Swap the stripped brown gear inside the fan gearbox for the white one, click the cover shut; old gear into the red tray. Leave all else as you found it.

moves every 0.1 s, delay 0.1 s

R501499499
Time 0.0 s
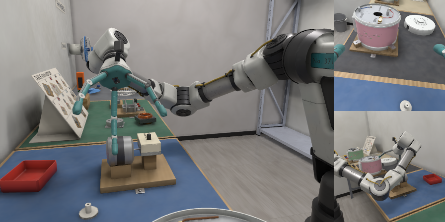C514 R472537373519558421405532500175t500404700i583548700m417548700e513545479

R501497499506498504500t500506500i495497500m505497500
R501495499515494510500t500512500i490494500m510494500
R502492499523490516500t500512500i490494500m510494500
R503494500527488519500t500511500i491495500m509495500
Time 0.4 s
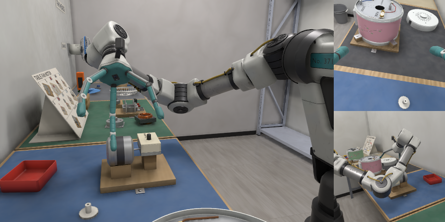C514 R471537374518567428403525499160t500414700i575543700m425543700e511542478

R504496504529487521500t500511500i490495500m510495500e475445493
R506499508528486521500t500511500i491495500m509495500e482439501
R508501514528485522500t500511500i491495500m509495500e489438507
R510504520527484522500t500511500i491494500m509494500e496441511
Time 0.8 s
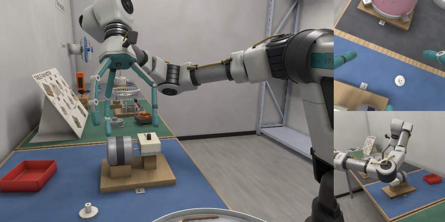C514 R472538377508590457401503488132t500428700i563537700m437537700e501524474

R513506527525482522500t500511500i491494500m509494500e504443518
R516508536524480521500t500511500i490494500m510494500e511453523
R521508544521478519500t500511500i490495500m510495500e520463531
R524507550518478516500t500511500i490495500m510495500e528473539
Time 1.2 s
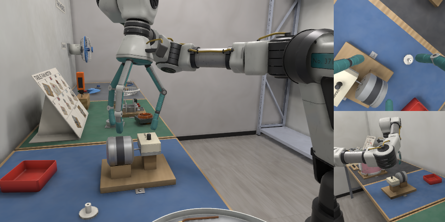C514 R475541390488598486408484464103t500443700i551529700m449529700e501504479

R526506552514479513500t500510500i490494500m510494500
R527505551510480510500t500508499i490494499m510494499
R524504543506484507500t500526495i468481493m532481493
R519502532504488504500t500504500i495497500m505497500
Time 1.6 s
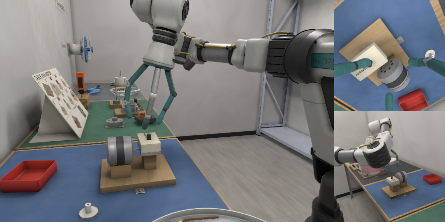C514 R483543409475597496424478439073t500457699i537521699m463521699e512497493

R513500518502493502500t500492501i509505501m491505501
R507499507i517510503m483510503
R503499501
hold
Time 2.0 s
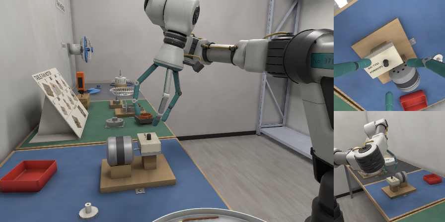C514 R487544415472596496430477433076t500455699i538522699m462522699e521498501

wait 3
R502498499
R502497498
hold
hold
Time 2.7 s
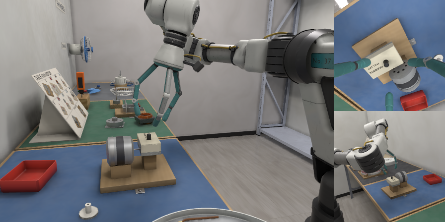C514 R487544415472596496430477433077t500455699i539522699m461522699e521498501

R501499499
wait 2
R499504499500500497500
R495511498501500493500
R491519497502500487500
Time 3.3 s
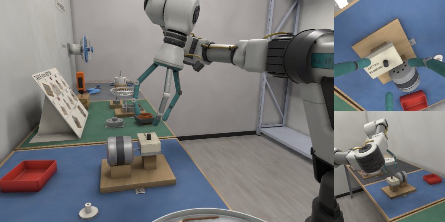C514 R487544415473596496429478433077t500455699i539522699m461522699e521498501

R490523496503499483500
R492527497503499482500
R494531498502500485500
R498530499501500490500
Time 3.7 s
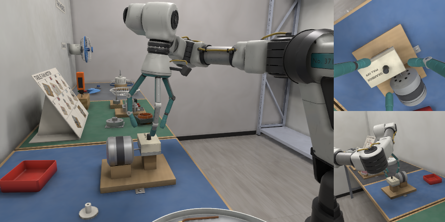C514 R484552415491600499427493432077t500455699i539522699m461522699e516501497

R500526499
R501517499
hold
hold
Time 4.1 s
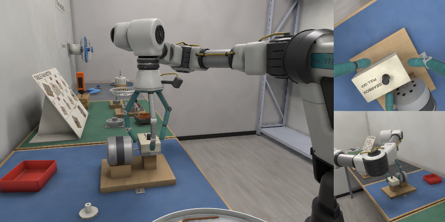C514 R484562415500600500427500432077t500455699i539522699m461522699e515506496

hold
Ri499500500
Rt500505500i496498500m504498500
hold
Rt500505500i496497500m504498500
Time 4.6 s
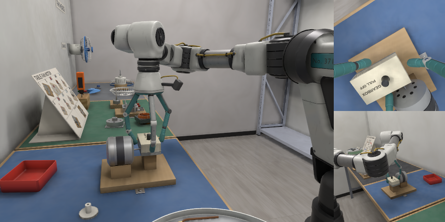C514 R484562414500600500427500432072t500457699i537521699m463521699e515506496

Rt500505500i496497500m504497500
Rt500505500i496497500m504497500
Rt500505500i496498500m504497500
Rt500499500i495498500m499500500
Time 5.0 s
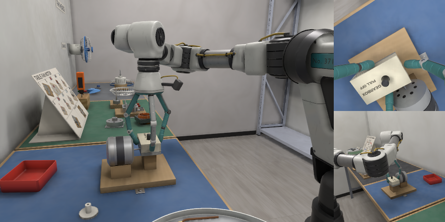C514 R484562415500600500427500432063t500462699i532518700m466520700e515506496

Ri495498500
Ri499500500
Rt500512498i487492497m515491497
Rt500523495i474485491m528484492
Rt500529492i465480486m536479487
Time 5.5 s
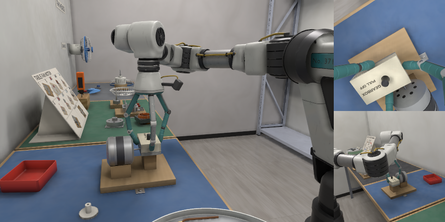C514 R484562414500600500427500432058t500464699i528516699m468519699e515506496

R501497499m535479488
R501495499i466480487m534478488
R501493499
R501491499
R501488499
